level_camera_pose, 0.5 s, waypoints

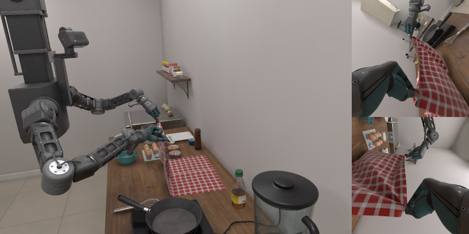R -81 486 1196, 88 43 19, -7 -29 95, 0, tips 15 39 125, 17 52 126, 6 45 63, -10 44 56. L -150 495 1543, 45 89 10, -49 15 86, 0, tips 11 -41 124, 17 -49 125, 7 -45 63, -10 -43 55. Base. Camera 827, -2 30 95, 100 5 0
R480622549588543519493471595000t500500500i500500500m500500500r500500500 L463624636545589510451515586000t500500500i500500500m500500500r500500500 B500500500

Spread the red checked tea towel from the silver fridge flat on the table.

R457644544588543520489478597000t505537481i508462477 L441645631521598504456506589000t508464481i507533479
